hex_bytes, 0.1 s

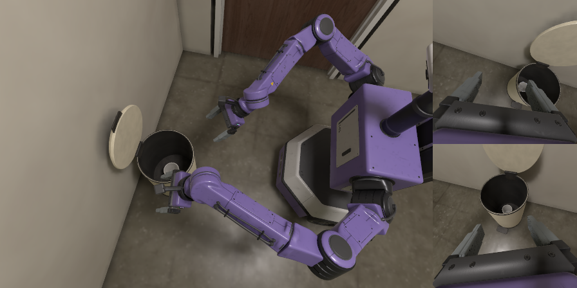R 19 811 403, -65 73 -19, -28 0 96, 94. L -139 750 138, -64 77 4, 6 0 100, 94. Camera 1311, 3 92 38, 100 -3 0

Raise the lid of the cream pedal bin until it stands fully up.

done
